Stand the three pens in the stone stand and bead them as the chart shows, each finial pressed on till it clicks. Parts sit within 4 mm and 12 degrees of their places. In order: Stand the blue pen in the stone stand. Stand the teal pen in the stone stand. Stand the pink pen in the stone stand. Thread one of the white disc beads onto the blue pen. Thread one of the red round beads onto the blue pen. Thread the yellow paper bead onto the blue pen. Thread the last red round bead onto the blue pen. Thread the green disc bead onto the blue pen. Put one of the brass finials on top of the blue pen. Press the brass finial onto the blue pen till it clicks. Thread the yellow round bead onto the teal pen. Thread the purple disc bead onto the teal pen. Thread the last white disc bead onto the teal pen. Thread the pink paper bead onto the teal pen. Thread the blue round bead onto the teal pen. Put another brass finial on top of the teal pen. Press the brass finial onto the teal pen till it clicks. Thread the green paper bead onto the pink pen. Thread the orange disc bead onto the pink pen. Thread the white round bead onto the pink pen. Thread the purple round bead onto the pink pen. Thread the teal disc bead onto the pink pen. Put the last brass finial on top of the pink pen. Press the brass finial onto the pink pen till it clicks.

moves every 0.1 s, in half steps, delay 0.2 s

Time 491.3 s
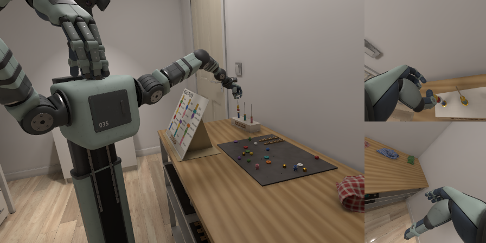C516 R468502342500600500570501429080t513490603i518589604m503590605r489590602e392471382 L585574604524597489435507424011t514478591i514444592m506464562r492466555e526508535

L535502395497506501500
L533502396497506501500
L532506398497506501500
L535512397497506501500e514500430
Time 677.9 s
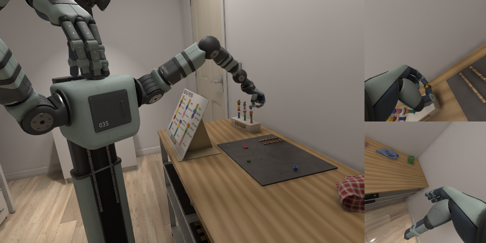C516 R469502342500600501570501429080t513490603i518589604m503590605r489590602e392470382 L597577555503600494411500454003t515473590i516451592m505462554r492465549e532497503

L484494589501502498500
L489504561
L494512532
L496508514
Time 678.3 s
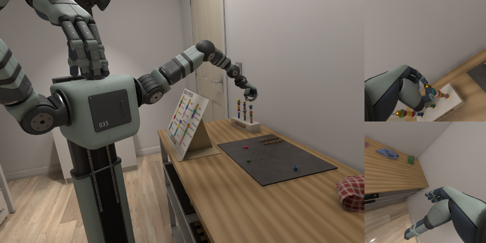C516 R468502342500600501570501429080t513490603i518589604m503590605r489590602e392470382 L594574577503600493411500455003t515473590i516451592m505462554r492465549e529500522

L497502503
hold
hold
hold
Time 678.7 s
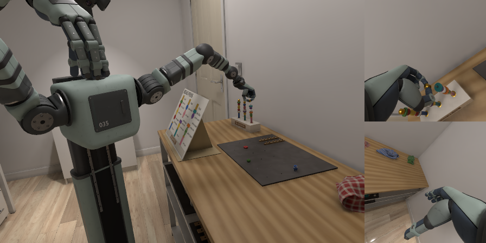C516 R469502341499600501570501429080t513490603i518589604m503590605r489590602e392471382 L593576581504600494411500455003t515473590i516451592m505462554r492465549e528503526

hold
hold
L496498498
hold
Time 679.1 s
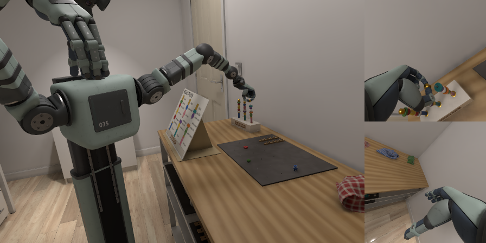C516 R468502342500600501570501429080t513490603i518589604m503590605r489590602e392470382 L593576582504600494411500455003t515473590i516451592m505462554r492465549e528503526

hold
hold
L499498493503500497500
L500500485505500493500
L501504483505500493500
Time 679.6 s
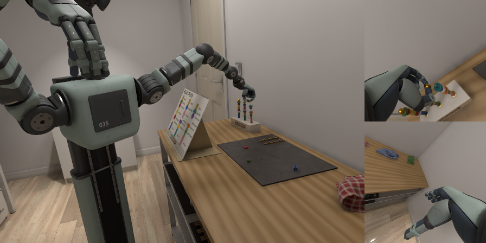C516 R468502342500600501570501429080t513490603i518589604m503590605r489590602e392470382 L593576581504600494411500455003t515473590i516451592m505462554r492465549e528503526

L500506489
L498508495501500498500
L497508501
L497508503
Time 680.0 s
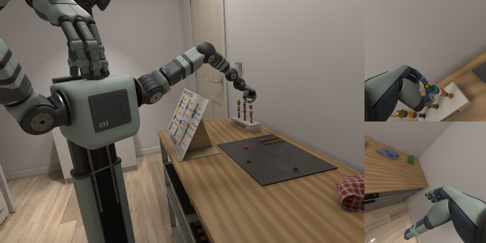C516 R469502341500600501570501429080t513490603i518589604m503590605r489590602e392470382 L594577578507600497411505455003t515473590i516451592m505462554r492465549e530502522

L497508501
L500504500
L504500502
L504498502i500505497r500499499
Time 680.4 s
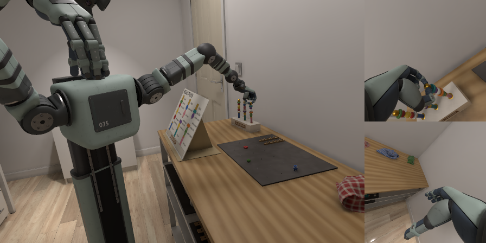C516 R468502342500600500570501429080t513490603i518589604m503590605r489590602e392470382 L594579579508600497411505455003t515473590i516451592m505462554r492465549e530503522

L502498501
L500496500
hold
hold
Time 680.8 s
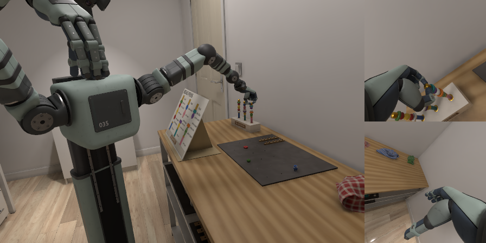C516 R469502342500600501570501429080t513490603i518589604m503590605r489590602e392470382 L595580579507600497411505455003t515473590i515452592m505462554r491464548e530504523

hold
Lt500498499i501503498
Lt500499500i500501500
Lt500501500i500499500
hold
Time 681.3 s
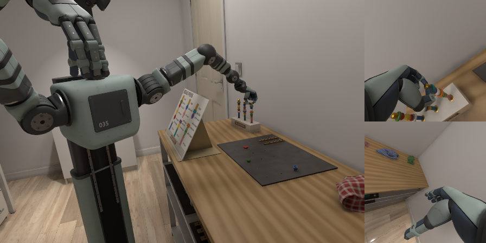C516 R468502342500600501570501429080t513490603i518589604m503590605r489590602e392470382 L595579579507600497411505455004t515473590i515452592m505462554r491464548e530504523

Lt500501500i500499500
Lt500501500i500499500
Lt500503500i499497500
hold
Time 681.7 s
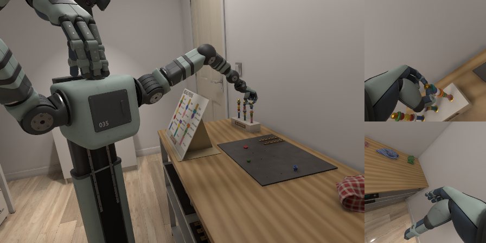C516 R468502342500600501570501429080t513490603i518589604m503590605r489590602e392470382 L595579579508600497411505455006t515474591i515450592m505462554r491464548e530504523

Lt500501500i500497500m500501503r500501503
Lt500498500m500501505r500501504
Lt500498500m500500505r500501505
Lm500500505r500501504
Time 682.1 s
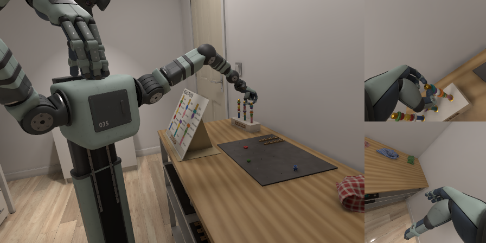C516 R468502342500600501570501429080t513490603i518589604m503590605r489590602e392470382 L595579579508600497411505455009t515477591i515447592m505463556r492465549e530504523

L497496501r500501503
L498484499502500505500r500500502
L498474499505500509500m500500501
L493474501504500511500r500500501
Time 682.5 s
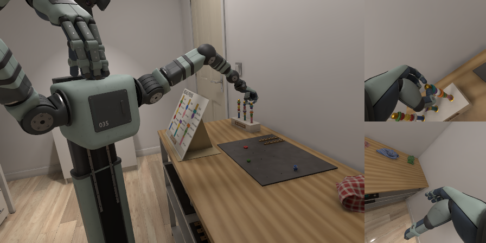C516 R469502342500600501570501429080t513490603i518589604m503590605r489590602e392470382 L595578579506600497411504455008t515475591i515446592m505463562r492466554e530503523

L488484503503500508500
L489492504
L494496504501500503500
hold
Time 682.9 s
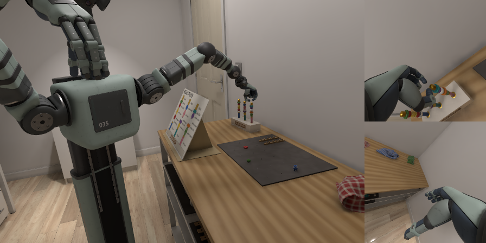C516 R468502342500600501570501429080t513490603i518589604m503590605r489590602e392470382 L594575579501600500410501455008t515475591i515446592m505463562r492466555e530502521

hold
L496500498t500499500i500502500
L498500499t500496500i500506500
L498500499
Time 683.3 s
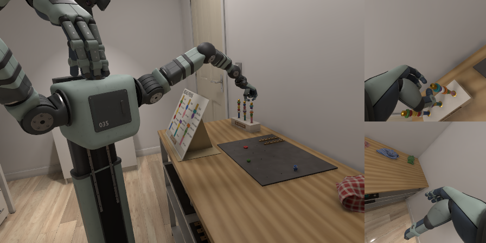C516 R469502342500600501570501429080t513490603i518589604m503590605r489590602e392470382 L594575580500600500410500455008t515475591i515446592m505463562r492466555e530502521

L498500499
L498500499t500498500
L499500497t500502499i500501499
L499500497t500498498i501504497m500500499r500500499
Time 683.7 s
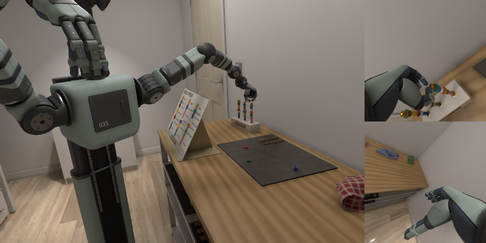C516 R468502342500600501570501429080t513490603i518589604m503590605r489590602e392470382 L594575579500600500410500455001t515471591i515451592m505463562r492466555e530502521

Lt500498500i500500499m500500501r500500501
L498500499i500499501m500500501r500500501
L497504501
L497506501
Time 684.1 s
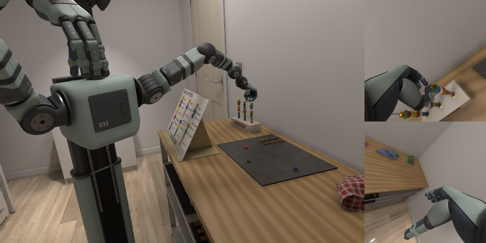C516 R469502342500600501570501429080t513490603i518589604m503590605r489590602e392470382 L595576579500600500410500455000t515470590i516453591m505463562r492466556e530502521

L497506501r500500499
L496506498
L495504498
L494508499
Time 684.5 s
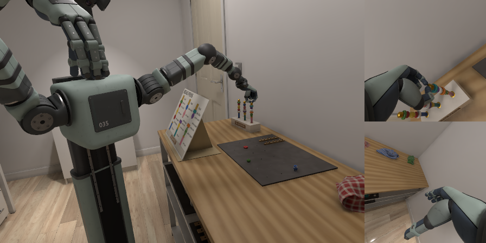C516 R468502342500600501570501429080t513490603i518589604m503590605r489590602e392470382 L595577579500600500410500455000t515469590i516452592m505463563r492466555e531503521

L495512502
L495516502t500501501
L495518502
L494520504t499501501
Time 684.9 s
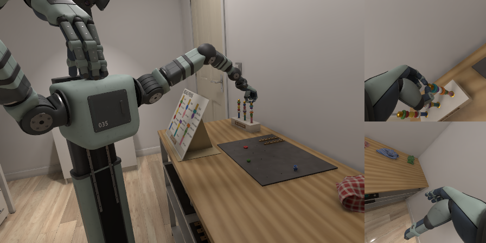C516 R468502341500600501570501429080t513490603i518589604m503590605r489590602e392470382 L595578579500600501410501456000t515469590i516451591m505463563r492466555e531503521

L496520505t500499500i500502500m500500499
Lt500497499i500503499m500500498r500500499
Lm500500497r500500498
L497514503r500500498
L497508501m500500498
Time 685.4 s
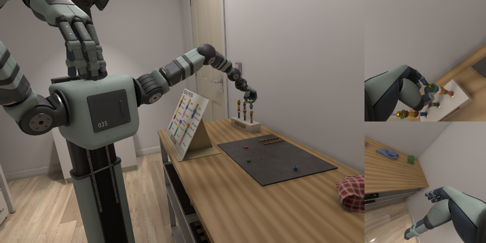C516 R468502341500600501570501429080t513490603i518589604m503590605r489590602e392470382 L594578579501600501410501456000t515470588i516452590m505463561r492466554e531504522

L497502501
L497496501
L497490501
L497484501
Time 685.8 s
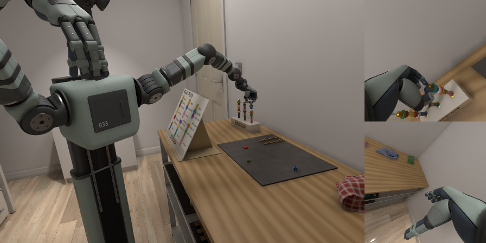C516 R468502342500600501570501429080t513490603i518589604m503590605r489590602e392470382 L595578579500600500410500456000t515470589i515452591m505463559r492466553e531504522

L495482502t500498500i500502500r500499499
L492484503t500502502i500498502m500501503r500500503
hold
Lm500500502
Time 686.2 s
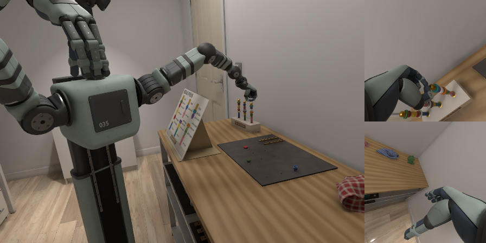C516 R469502342500600501570501429080t513490603i518589604m503590605r489590602e392470382 L594575580500600500410500455000t515467589i516454590m505463559r492466553e530502521

Lm500499501
hold
hold
L493482501t500504500i499496500
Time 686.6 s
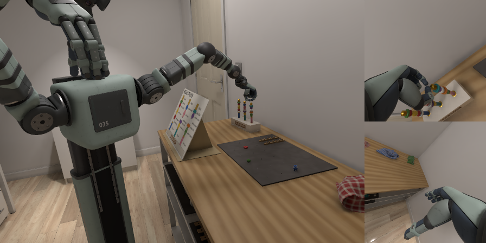C516 R469502342500600501570501429080t513490603i518589604m503590605r489590602e392470382 L594575580500600500410500456000t515469590i516452592m506464562r492466556e530502522

L488462501t500508500i499493499
L467452505t499510501i498490499
L441450511t499511501i498489500
L423452516t499509501i499491500
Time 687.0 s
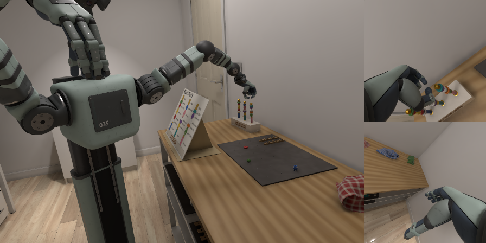C516 R469502342499600501570501429080t513490603i518589604m503590605r489590602e392470382 L593570580500600500410500456006t515474590i515447591m506463562r492466556e529500521

L419456519t499506500
L421460520t500502499
L429464517
L444472512
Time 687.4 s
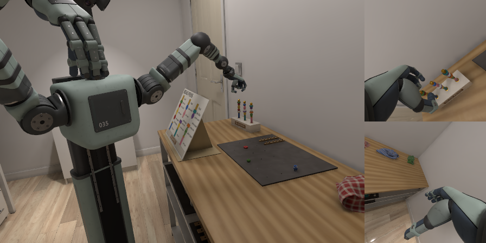C516 R468502342500600501570501429080t513490603i518589604m503590605r489590602e392470382 L577561584500600500410500456022t513484591i514437591m506463562r492466556e524491519

L459480508
L476488505
hold
hold
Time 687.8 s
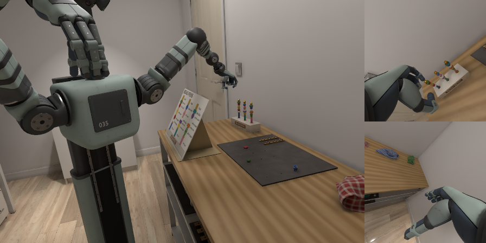C516 R468502342500600501570501429080t513490603i518589604m503590605r489590602e392470382 L566556586500600500410500456022t514484590i514437591m506463562r492466556e520486519

hold
hold
L506506516501492498500t500498500i500502500
L519518532501484498500t500494500i500506500
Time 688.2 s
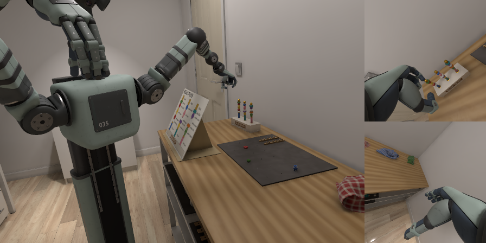C516 R469502342499600501570501429080t513490603i518589604m503590605r489590602e392470382 L566556586500600500410499456022t514484590i514437591m506463562r492466556e520486520

L530532551500476500500t501491500i501509500
L539540565500468500500t501490500i501510500
L545544572500464500500t501492500i501508500
L544544570501466498500
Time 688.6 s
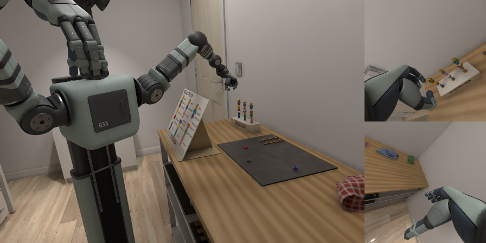C516 R468502342500600501570501429080t513490603i518589604m503590605r489590602e392470382 L573562596500600500419500441009t514476591i515445591m506463562r492466556e522493526

L532540556501472498500t500499500i500501500
L522536538501478498500t500501498i501506497m500500499r500500499
L512532523503488499500t500504500i500501500m499500500
L503528508t500501500i500501501m500500501
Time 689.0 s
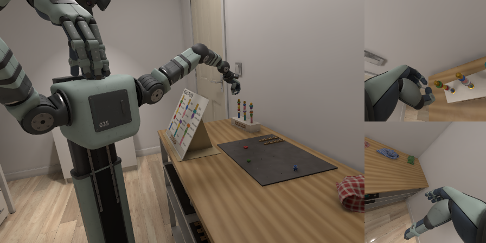C516 R469502342499600501570501429080t513490603i518589604m503590605r489590602e392470382 L580570608500600500433499426003t515472591i515449591m506463562r492466556e524502534

L497516501t500499500i500500501m500500501
L496504500t501489495i502509495m500500499r500500499
Lt500499500i500501500m499500500r500500501
Lt500500501i500499501m500500501r500500501
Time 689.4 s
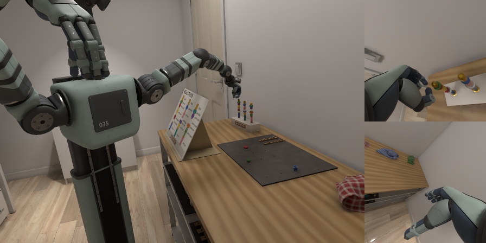C516 R469502342500600501570501429080t513490603i518589604m503590605r489590602e392471382 L581575610500600501435500424002t515472590i516452591m505463562r492466555e525507536

L498498499t499502503i499495503m500500501
L506504496498500499500
L511510494
L508510497
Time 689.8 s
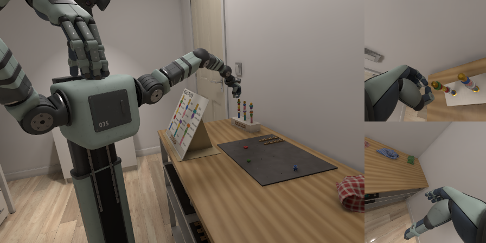C516 R468502342500600501570501429080t513490603i518589604m503590605r489590602e392470382 L582576609500600500435500424000t514470591i516452592m505463563r492466556e525508537

L501506498
L494506499
L490504502
L490504502
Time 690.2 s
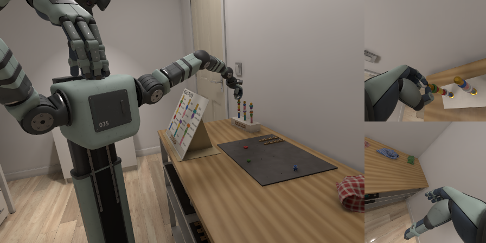C516 R469502342499600501570501429080t513490603i518589604m503590605r489590602e392470382 L583578609500600500435500424000t514470591i516451592m505463563r492466556e525509537

L490504502
hold
L495502502
L496496500t500500499i499501500
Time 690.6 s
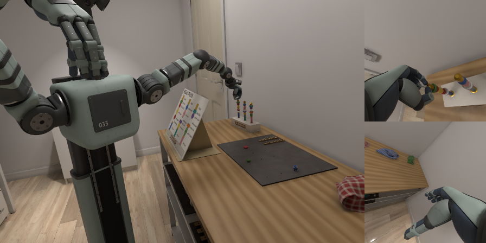C516 R468502342500600501570501429080t513490603i518589604m503590605r489590602e392470382 L582578609500600500435500424000t514470591i516451592m505463563r492466556e525509537

L496490500
L497484501
L497480503
Lt500500501
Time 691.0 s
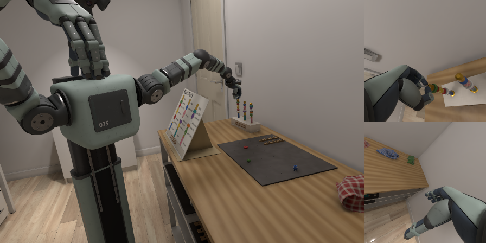C516 R469502342499600500570501429080t513490603i518589604m503590605r489590602e392470382 L582577609500600500435500424000t514470590i515452592m505463563r492466556e525509537

hold
L496498498
hold
hold
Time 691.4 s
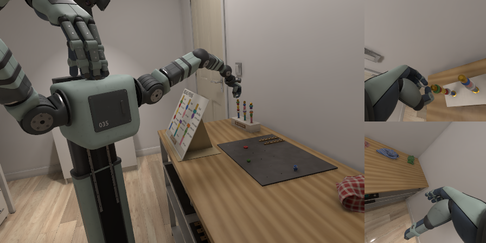C516 R468502342500600501570501429080t513490603i518589604m503590605r489590602e392470382 L582575609500600500435500424000t514470591i515452592m505463563r492466556e524508537

L493478495t500502500i500498500
L488456488500504500500t500505500i499495500
L474448469500514500500t500509501i499491500
L461452450500526500500t500510500i499490500e499450458
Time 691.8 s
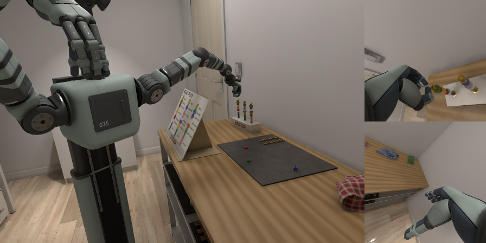C516 R469502342499600500570501429080t513490603i518589604m503590605r489590602e392470382 L582572609500600500435500424001t514471591i515451592m505463563r492466556e524506536

L455454439500532500500t499510501i499490500
L454458436500532500500t499507500
L456462441499530502500
L458466446499528502500t500501499
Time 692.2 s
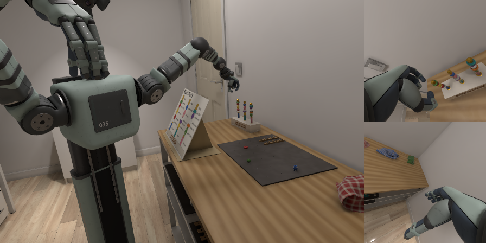C516 R468502341500600501570501429080t513490603i518589604m503590605r489590602e392471382 L574562598500600500422501438018t514482591i514439592m505463563r492466556e524496528

L468474459498522499500
L479482473498514499500
L488492488499508502500
hold
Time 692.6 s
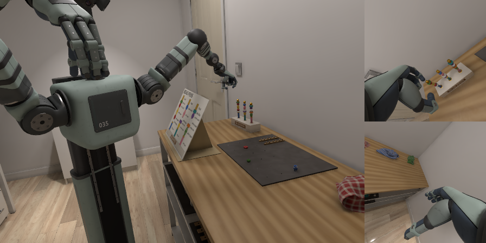C516 R468502342500600501570501429080t513490603i518589604m503590605r489590602e392471382 L566556587500600500411500454021t514484591i514437592m505463563r492466556e521487520

hold
L498498499
hold
hold
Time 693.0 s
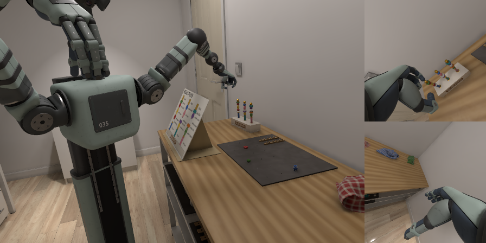C516 R469502342499600500570501429080t513490603i518589604m503590605r489590602e392471382 L566556587499600500410499456021t514484591i514437592m505463563r492466556e520487520

hold
hold
hold
hold
hold
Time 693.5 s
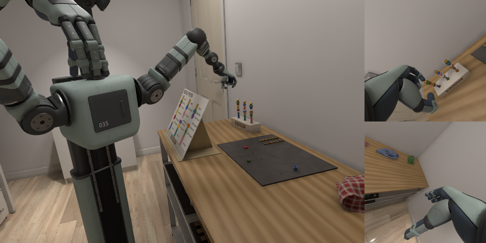C516 R468502342500600501570501429080t513490603i518589604m503590605r489590602e392471382 L566556587499600500410499456021t514484591i514437592m505463563r492466556e520486520

hold
hold
hold
hold
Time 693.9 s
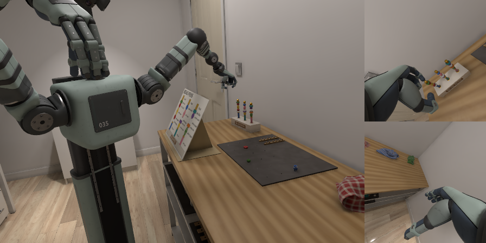C516 R468502342500600501570501429080t513490603i518589604m503590605r489590602e392471382 L566556587499600500410499455021t514484591i514437592m505463563r492466556e520486520

done
